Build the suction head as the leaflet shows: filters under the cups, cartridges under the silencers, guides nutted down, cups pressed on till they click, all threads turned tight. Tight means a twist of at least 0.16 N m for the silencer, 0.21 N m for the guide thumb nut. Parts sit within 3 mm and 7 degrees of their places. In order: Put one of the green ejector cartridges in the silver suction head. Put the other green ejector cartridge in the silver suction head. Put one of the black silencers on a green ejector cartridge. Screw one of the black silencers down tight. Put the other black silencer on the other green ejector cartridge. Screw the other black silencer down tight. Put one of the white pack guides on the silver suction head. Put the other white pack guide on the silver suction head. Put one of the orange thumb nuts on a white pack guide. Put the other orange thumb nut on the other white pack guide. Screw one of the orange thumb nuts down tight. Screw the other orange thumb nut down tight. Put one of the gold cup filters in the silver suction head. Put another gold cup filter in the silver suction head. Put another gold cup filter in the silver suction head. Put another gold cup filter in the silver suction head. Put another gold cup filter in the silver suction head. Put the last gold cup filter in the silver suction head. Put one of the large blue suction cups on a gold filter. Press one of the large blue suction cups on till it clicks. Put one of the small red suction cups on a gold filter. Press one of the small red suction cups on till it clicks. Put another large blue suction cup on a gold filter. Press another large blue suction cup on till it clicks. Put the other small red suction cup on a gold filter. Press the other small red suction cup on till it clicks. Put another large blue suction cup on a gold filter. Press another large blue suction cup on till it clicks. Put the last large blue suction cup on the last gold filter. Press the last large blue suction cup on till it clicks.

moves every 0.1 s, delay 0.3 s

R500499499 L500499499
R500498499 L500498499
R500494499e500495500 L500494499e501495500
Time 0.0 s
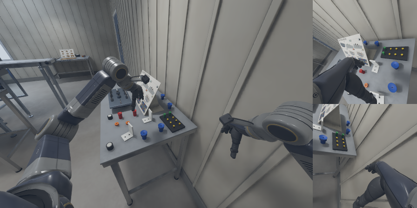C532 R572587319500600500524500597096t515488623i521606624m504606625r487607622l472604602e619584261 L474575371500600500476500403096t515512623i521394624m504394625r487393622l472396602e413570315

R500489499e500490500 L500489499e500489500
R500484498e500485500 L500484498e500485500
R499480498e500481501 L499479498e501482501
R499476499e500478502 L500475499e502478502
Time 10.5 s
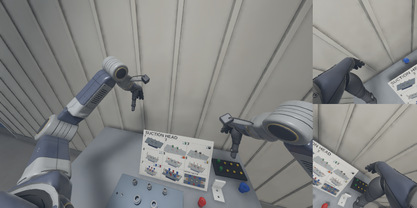C532 R572587319500600500524500597096t515488623i521606624m504606625r487607622l472604602e619583261 L474575371500600500476500403096t515512623i521394624m504394625r487393622l472396602e412569315

Ri495500500m501447477r501452490l503467506
Rm502448460r502438461l507440489
Ri497500500m502470456r502458450l507444460
Rr501484463l502472455
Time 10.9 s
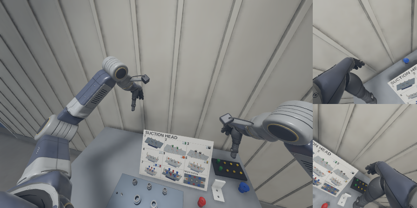C532 R572587319500600500524500597087t515488623i518605624m504573619r488583621l473593607e619583261 L474575371500600500476500403096t515512623i521394624m504394625r487393622l472396602e412569315

Rm500499489r501498482l501495473
Rm500500497
R500501499t500503501i500493502r500500495l501501495
R503509501500497500500t500511501i500484501e504503490
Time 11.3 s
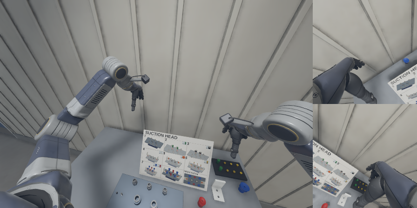C532 R572587319500600500524500597072t515488623i515605624m506544575r490540571l478538564e619583261 L474574371500600500476500403096t515512623i521394624m504394625r487393622l472396602e412569315

R508519504500493500500t500511501i500485501e508507478
R514532507500489500500t500513500i500490499e506521470
R519542509500486500500t500511500i500489500e501534466
R520547510501485500500t500512500i500487500
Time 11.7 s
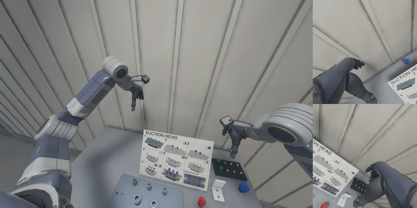C532 R573590320500600500521500598058t515495625i515592626m506544574r490540566l479539560e620584259 L474575371500600500476500403096t515512623i521394624m504394625r487393622l472396602e413569315

R520548510501485500500t500513500i500487500e488540472
R520548511501484500500t500511500i500495500
R519547511501484500500t500505500
R519547510501485500500t500507499i501490498m500500499r500501499
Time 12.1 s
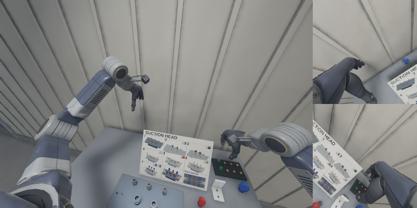C532 R582612325500600499497501600033t515512624i515576625m506544574r490540566l479539559e619601242 L474575371500600500476500403096t515512623i521394624m504394625r487393622l472396602e412569315

R520547510500485500500t499500500i500498500m500499500r500501500
R520547511500484500500t500502500i500498500m500499500e494510497
R520548511501484500500t501518497i501485497m500500498r500500499l500500499e495507501
R520547511501485500500t500502500i499501500m500501500r500500501l500499500e494505507
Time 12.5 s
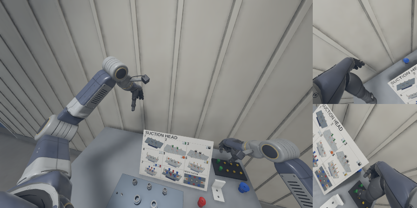C532 R591633330500600499473501596022t515520624i516569624m506543574r490540565l479539559e614611235 L474575371500600500476500403096t515512623i521394624m504394625r487393622l472396602e412569315

R519547510501485500500r500500501l500500501e494503513
R518547510501484499500r500500501l500500501e495502518
R517546509501484499500e494501523
R512538506501488500500e494500521
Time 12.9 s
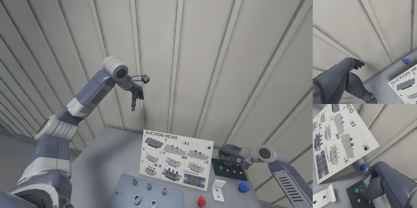C532 R600655336499600499451500587017t515524624i515568625m506544574r490540566l479539559e611613238 L474575371500600500476500403096t515512623i521394624m504394625r487393622l472396602e412569315

R507528503501493500500
R503515500
R500504499500499499500
hold
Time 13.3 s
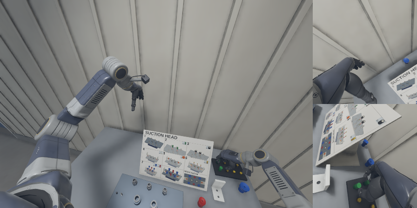C532 R605672339499600500436500577022t515521624i515572625m506544574r490540566l478539560e609613246 L474575371500600500476500403096t515512623i521394624m504394625r487393622l472396602e412569315

hold
hold
hold
hold
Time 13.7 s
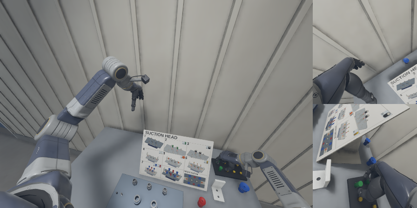C532 R606673339500600500436500576022t515521624i515572625m506544574r490540566l478539560e608613247 L474574371500600500476500403096t515512623i521394624m504394625r487393622l472396602e412569315

R499498498
hold
hold
hold
R500510499t500504500i500498500
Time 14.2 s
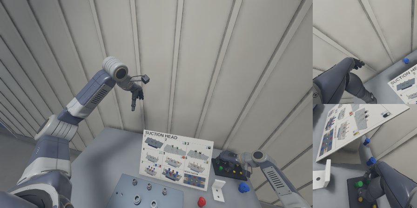C532 R606673339500600500436500577022t515521624i515572625m506544574r490540566l478539560e608613246 L474575371500600500476500403096t515512623i521394624m504394625r487393622l472396602e412569315

R501518498t500512500i500489500
R500513498t500512500
Rt500511500i501488500
Rt501504499i501496499r500500499l501500499
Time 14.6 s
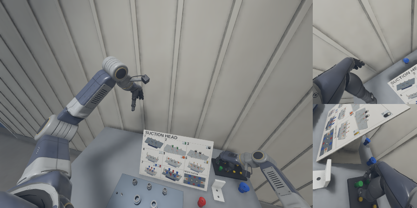C532 R606676339500600500436500576019t515523624i515570625m506544574r490540566l478539560e607614247 L474575371500600500476500403096t515512623i521394624m504394625r487393622l472396602e412569315

R500499499500501500500t502510496i502490496m500500497r500500497l501500498
Rt502517493i503484493l501500497
Rt502518493i503483493m500500497r500500497
Rm500500497r500500497l501500497
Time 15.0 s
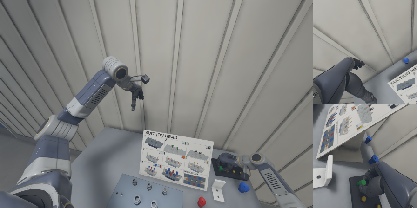C532 R606678339500600500436500577006t515532625i516561625m506544574r490540566l479539559e607615247 L474575371500600500476500403096t515512623i521394624m504394625r487393622l472396602e412569315

R499497499t502517494m500500497r500500497
R499488498i502483494m500500497r500500497l500500498
R500476498500499500500m500500497r500500497l500500498
R500461499500494500500
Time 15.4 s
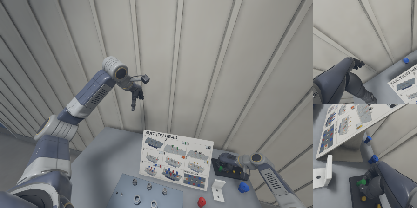C532 R606678339500600500436500577004t515534623i517560625m506544570r490540562l479539556e607615247 L474575371500600500476500403096t515512623i521394624m504394625r487393622l472396602e412569315

R499451499500489500500m500500497r500501497l500501498e515479507
R499446499500488500500e516475509
R498447498500487500500m500500497e514475511
R489450495500487500500m500501498r500501499l500501499e511479509
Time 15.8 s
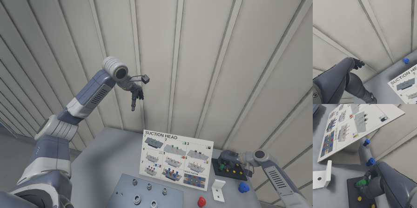C532 R606665339500600500432500573004t515534623i516560625m506544566r490540559l479539553e611610247 L474574371500600500476500403096t515512623i521394624m504394625r487393622l472396602e412569315

R479456491500487500500e507485505
R467470484500487500500e503495500
R456485480499488501500r499501499l500501499e499504497
R451495478499488501500e496509497
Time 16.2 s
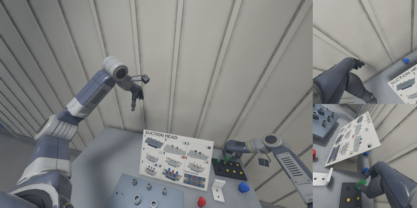C532 R603643337501600501419500558004t515534623i516560625m507545563r490541557l478541552e616601249 L474574371500600500476500403096t515512623i521394624m504394625r487393622l472396602e412569315

R451499478500487500500e495509498
R451500479500487500500e494509500
R451500479500487501500e493508503
R451500478499487501500e493507505
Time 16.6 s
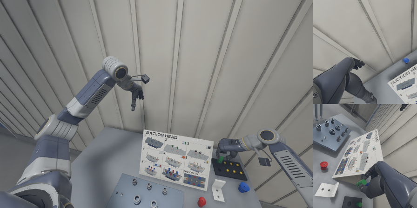C532 R584637329501600500409500542004t515534623i516560625m507545563r490542556l478542551e615604247 L474574371500600500476500403096t515512623i521394624m504394625r487393622l472396602e412569315

R451500478499487500500e493506507
R451499478500488500500e492506510
R452499478500488501500e491506512
R452500478500487501500e490505515
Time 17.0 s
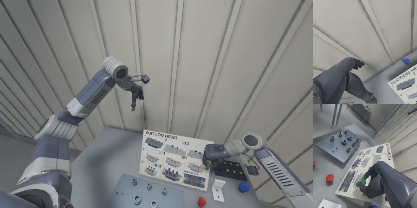C532 R562637319501600500403501522004t515534623i516560625m507545563r490542556l478542551e612608248 L474575371500600500476500403096t515512623i521394624m504394625r487393622l472396602e412569315

R451500478500487500500e489503519
R451499478500488500500e487502521
R451499479500488501500e485501523
R452500479500487501500
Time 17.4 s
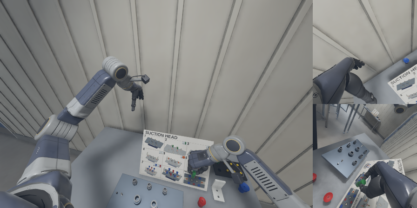C532 R543637311500600500400500506004t515534623i516560625m507545563r490542556l478542551e610609252 L474574371500600500476500403096t515512623i521394624m504394625r487393622l472396602e412569315

R452500478500487500500
R451501478500488501500
R453505479500488501500
R460518481500487500500
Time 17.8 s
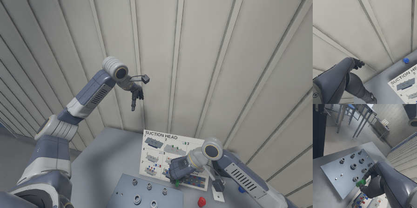C532 R519637301501600500401501483004t515534623i516560625m507545563r490542556l478542551e600610266 L474575371500600500476500403096t515512623i521394624m504394625r487393622l472396602e413569315

R469529485500488500500e479506511
R484531491500491501500e488508502
R496527496500495501500e495508495
R501515498501498501500
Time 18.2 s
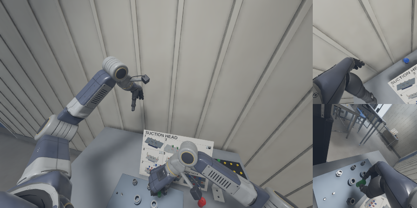C532 R500643292501600500406501465004t515534623i516560625m507545563r490542556l478542551e589611275 L474575371500600500476500403096t515512623i521394624m504394625r487393622l472396602e413569315

R502504499
R501500499
hold
hold
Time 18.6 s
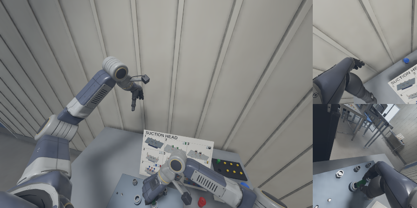C532 R497652291500600500409500458004t515534623i516560625m507545563r490542556l478542551e588614273 L474575371500600500476500403096t515512623i521394624m504394625r487393622l472396602e413570315

R501500499499500501500
R501501499499500502500
R502502499499500502500
R502503498499500502500
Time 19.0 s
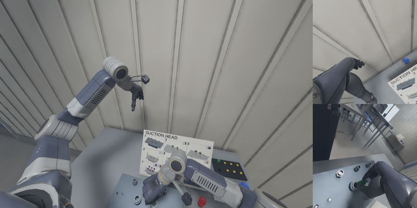C532 R497652291500600500409500458004t515534623i516560625m507545563r490542556l478542551e588614273 L474575371500600500476500403096t515512623i521394624m504394625r487393622l472396602e413570315

R501504498
R501504498
R501505499
R501505499
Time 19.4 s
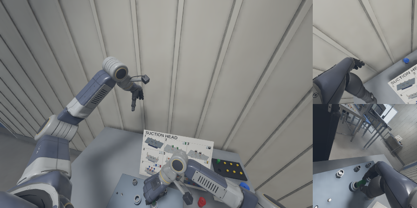C532 R497654291497600498409496458004t515534623i516560625m507545563r490542556l478542551e588616271 L474575371500600500476500403096t515512623i521394624m504394625r487393622l472396602e413570315

R501505499
R501504499
R500504499
R500505499
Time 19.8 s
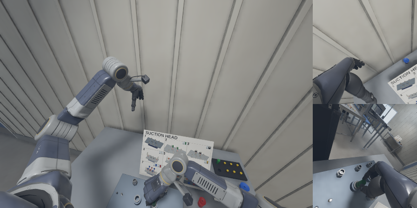C532 R498656291497600498409496458004t515534623i516560625m507545563r490542556l478542551e588616270 L474575371500600500476500403096t515512623i521394624m504394625r487393622l472396602e413570315

R500505498
R501505498
R501505499
R501504499
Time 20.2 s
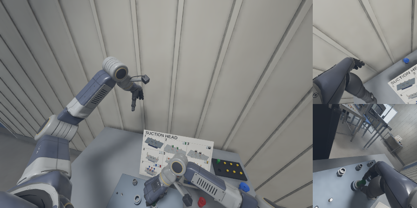C532 R497658291497600498409497458004t515534623i516560625m507545563r490542556l478542551e588617269 L474575371500600500476500403096t515512623i521394624m504394625r487393622l472396602e413570315

R500504499
R500505499
R500505498
R501504498
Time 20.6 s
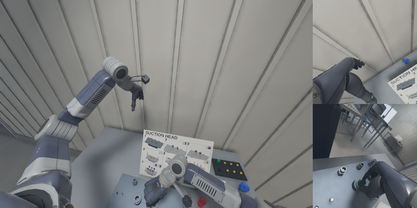C532 R498660291497600498409497458004t515534623i516560625m507545563r490542556l478542551e588618268 L474575371500600500476500403096t515512623i521394624m504394625r487393622l472396602e413570315

R501502499
hold
hold
hold
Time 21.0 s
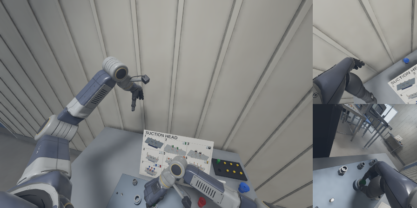C532 R497662291497600498409496458004t515534623i516560625m507545563r490542556l478542551e588619268 L474575371500600500476500403096t515512623i521394624m504394625r487393622l472396602e413570315

hold
R501500499
R501500498
R501500498
hold
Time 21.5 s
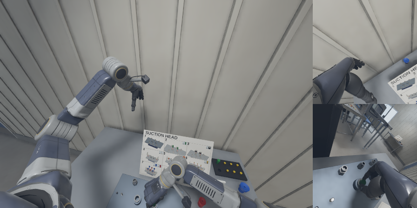C532 R498663291497600498409497458004t515534623i516560625m507545563r490542556l478542551e587619268 L474575371500600500476500403096t515512623i521394624m504394625r487393622l472396602e413570315

hold
Rt501508498i501491497
Rt500499500i500499500
Rt500499500i500501500
R501498499t500498500i500503500
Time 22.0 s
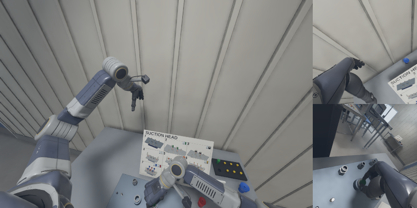C532 R498663291497600498409496458004t515534623i516560625m507545563r490542556l478542551e588619267 L474575371500600500476500403096t515512623i521394624m504394625r487393622l472396602e413570315

R501489499500501500500t500497500i500504500
R501476499500502500500t500492500i500508500m500500502r500499502l500499501
R505462501500506500500t500492500i499508500m500498506r500498506l501497503e509488508
R510454504500509500500t500494500m500500506r500499505l500499504e513485508
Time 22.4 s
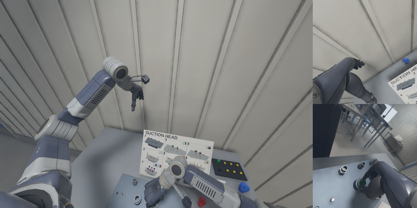C532 R498662291497600498409497459008t515531624i516563625m507545563r490542556l478542551e588618268 L474575371500600500476500403096t515512623i521394624m504394625r487393622l472396602e413570315

R521457509500511500500i500503500m500500506l501499503e517486501
R532465515500512500500t500498500m500500502r500500502l501499505e521488494
R540474520500512500500m500500502r500500502
R544481521499511499500m500499504r500500502l500500504
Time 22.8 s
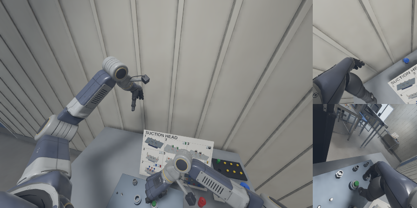C532 R501645293497600499405497468020t515523624i515571625m507544569r490541561l478540554e593613270 L474575371500600500476500403096t515512623i521394624m504394625r487393622l472396602e413569315

R545484522499511499500r500500502
R545485523500511499500r500500502
R545485523500511499500r500500502
R545485523500512500500e516488490
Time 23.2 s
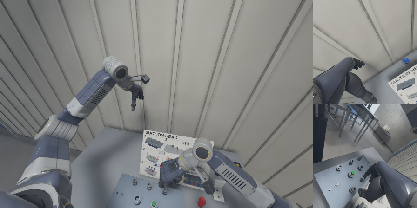C532 R519634302497600499401497486022t515522624i515572625m507544573r490541563l478539559e603609264 L474574371500600500476500403096t515512623i521394624m504394625r487393622l472396602e413569315

R544484522500512500500e516486492
R544484522500511499500
R545485522500511499500
R545485523500512499500
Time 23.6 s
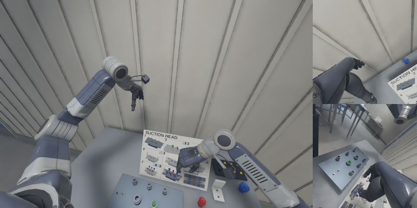C532 R536628312497600499400497502022t515522624i515572625m507543574r490541565l478539560e608606259 L474574371500600500476500403096t515512623i521394624m504394625r487393622l472396602e413569315

R544484523499512499500
R544484522500511499500e509482502
R544484522500511499500e509480502
R544484522500512499500
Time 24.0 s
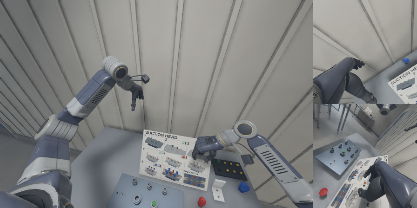C532 R558620324498600499402498522022t515522624i515572625m507543574r490541566l478539560e614599257 L474574371500600500476500403096t515512623i521394624m504394625r487393622l472396602e412569315

R544484522500512499500
R544484523501512499500
R543484523501511499500
R544486522500511499500e501477512
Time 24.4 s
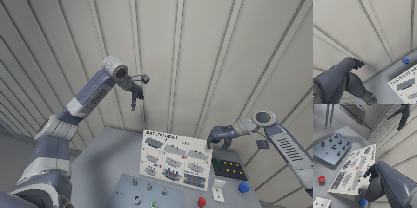C532 R578614334498600499408499539022t515522624i515572625m507543574r490541566l478539560e617591259 L474574371500600500476500403096t515512623i521394624m504394625r487393622l472396602e412569315

R544494522500512499500e500479512
R540505521501512499500e497488512
R528525514501512499500e497504504
R514543506500511499500e497519495
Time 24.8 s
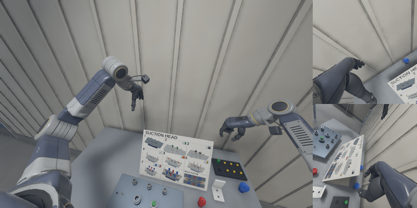C532 R595608344498600499415499552022t515522624i515572625m507543574r490541566l478539560e618584262 L474574371500600500476500403096t515512623i521394624m504394625r487393622l472396602e412569315

R505552501500512499500e497529489
R500552499501512499500e496531487
R499552498501511499500e494529487
R498552499501511500500e492527489
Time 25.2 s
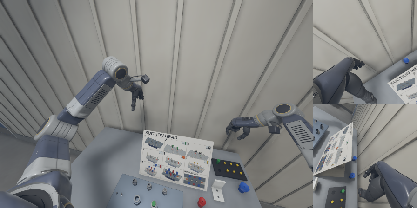C532 R609621351499600499427500568022t515522624i515572625m507543574r490541566l478539560e617589261 L474575371500600500476500403096t515512623i521394624m504394625r487393622l472396602e412569315

R499552499500512500500
R499552499500512499500
R499552499501512499500
R499550498501511500500
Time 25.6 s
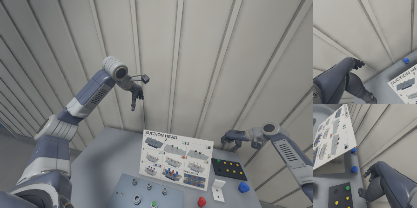C532 R609644351499600500440500580022t515522624i515572625m507543574r490541566l478539560e614601256 L474574371500600500476500403096t515512623i521394624m504394625r487393622l472396602e412569315

R499541498500508500500e489514499
R499529499500505499500e493507501
R499515499
hold
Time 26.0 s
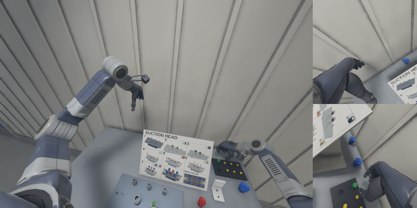C532 R609667350499600499455500589022t515522624i515572625m507543574r490541566l478539560e608610253 L474574371500600500476500403096t515512623i521394624m504394625r487393622l472396602e412569315

hold
hold
hold
hold
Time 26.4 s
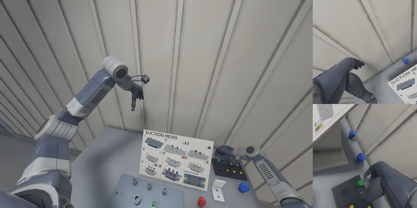C532 R608673351500600499458501591022t515522624i515572625m507543574r490541566l478539560e607611253 L474574371500600500476500403096t515512623i521394624m504394625r487393622l472396602e412569315

hold
R499498499
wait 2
R500499499
hold
R499505500t501507500i500493500
R499515500t500510500i500489500
R499516500t500510500i500489500
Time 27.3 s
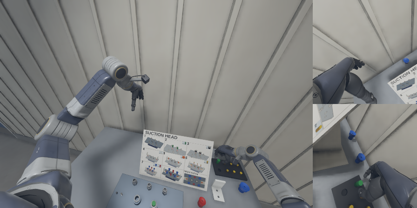C532 R608673351500600499458501591022t515522624i515572625m507543574r490541566l478539560e607611253 L474574371500600500476500403096t515512623i521394624m504394625r487393622l472396602e412569315

Rt500509500i501490500
R499501499501500500500t500504500i500496500
R499500498501501500500t500501500i500497499
Rt501508497i502490496m500500497r500500498l501500498
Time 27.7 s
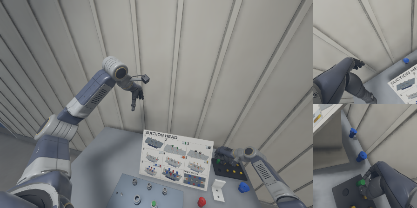C532 R608678351500600499458501591007t515531624i515562625m507543574r490541566l478539560e605612255 L474574371500600500476500403096t515512623i521394624m504394625r487393622l472396602e412569315

Rt502516494i503483493r500500497
Rt502518493i503483493m500500497l501500497
R500499499t502519493i503482493m500500497r500500497
R500493498t502518494m500500497r500500497l501500497
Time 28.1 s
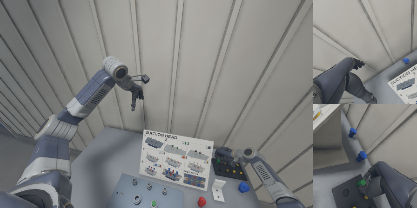C532 R608678351500600500458500591005t515532624i516559625m507544573r490541565l479539559e605613254 L474574371500600500476500403096t515512623i521394624m504394625r487393622l472396602e412569315

R499482498m500500497
R497470492500498500500m500500497r500501497l500500498
R493461481500494500500m500500497l500500498e513493483
R489458471500492500500e514495475
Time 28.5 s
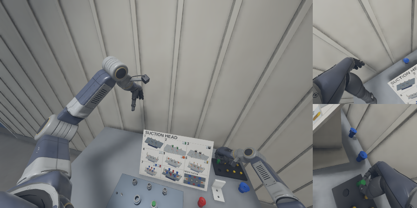C532 R608676351500600500458500591004t515532624i516559625m507544569r490540561l479539555e606612253 L474574371500600500476500403096t515512623i521394624m504394625r487393622l472396602e412569315

R486462464500491500500m500500497r500501497l500501498e511499471
R485466460499491500500
R484467459499491501500
R484468458499491501500m500501498r500501499l500501499
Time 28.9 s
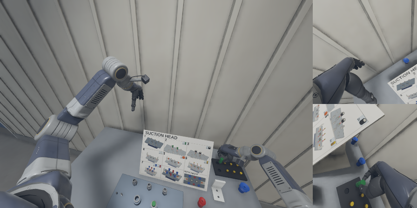C532 R605660342501600501450499587004t515532624i516559625m507544566r490541558l479539553e612612242 L474575371500600500476500403096t515512623i521394624m504394625r487393622l472396602e412569315

R484468458499491501500e504498474
R484468458499491501500e504495476
R484468458499491500500e503495477
R485471463499492500500e502496482
